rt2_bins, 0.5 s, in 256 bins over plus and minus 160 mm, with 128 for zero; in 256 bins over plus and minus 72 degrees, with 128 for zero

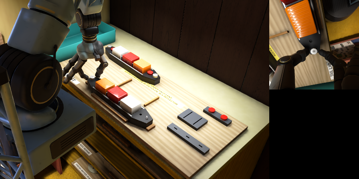R 524 286 76, 0 0 -100, -89 46 -1, 30, tips 0 -27 175, 30 124 157, 0 26 178, -30 124 157. Base. Camera -221 -559 827, 63 50 -60, 64 -76 4

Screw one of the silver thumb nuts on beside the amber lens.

0 128 128 128 128 128 188 247 128 135 127 128 123 132 128 118 126 128 123 132 128 128 128
